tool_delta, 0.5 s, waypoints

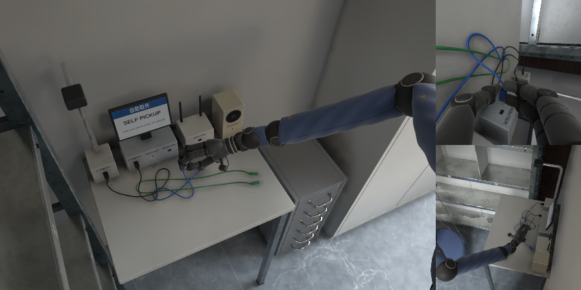R -104 1088 778, -91 39 -14, -38 -92 -11, 3, tips 0 -25 181, 15 -2 168, -15 2 171. Base. Camera 1166, 2 78 62, 100 -2 0

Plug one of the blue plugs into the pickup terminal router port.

R476495520487510498498t500519495i500485490m500484490 B500500500
